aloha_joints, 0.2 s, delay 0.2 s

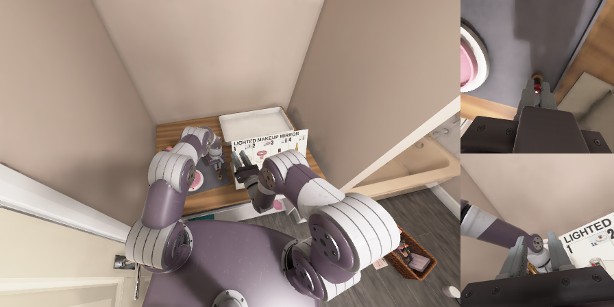R joints -30 15 85 82 -1 -98 -157, 440 31 330, 86 51 9, 50 -77 -39, 36. L joints -4 64 35 49 1 31 38, 526 153 62, 0 -1 -100, 56 -83 1, 13. Torso joints 887. Base. Camera 15 10 933, 58 7 -81, 13 -99 0
[-0.074, 1.123, 0.612, 0.856, 0.012, 0.547, 0.658, 0.13, -0.522, 0.262, 1.484, 1.437, -0.010, -1.705, -2.738, 0.38, 0.887, 0.000, 0.000, 0.000]

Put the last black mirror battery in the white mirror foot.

[-0.074, 1.075, 0.624, 0.888, 0.011, 0.551, 0.658, 0.00, -0.522, 0.262, 1.484, 1.437, -0.010, -1.706, -2.738, 0.38, 0.887, 0.000, 0.000, 0.000]
